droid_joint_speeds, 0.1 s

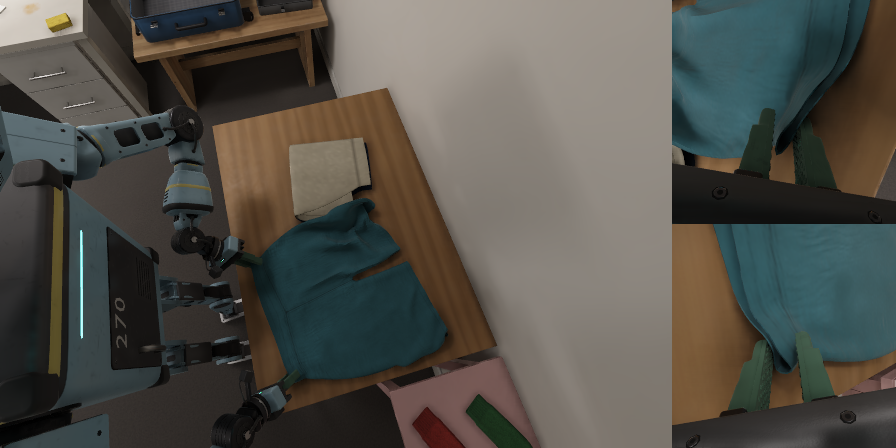R joints 18 66 -62 126 1 -39 -17, 320 -247 812, 59 30 -75, 77 9 64, 21. L joints 57 40 -113 128 -16 -72 25, 288 90 823, 65 -31 -70, -75 -10 -65, 17. Torso joints 511. Base. Camera 460 -191 1763, 10 33 -94, 96 -28 0

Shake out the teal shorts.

[0.00, 0.00, 0.00, 0.00, 0.00, 0.00, 0.00, 0.72, 0.00, 0.00, 0.00, 0.00, 0.00, 0.00, 0.00, 0.73, 0.000, 0.000, 0.000, 0.00]
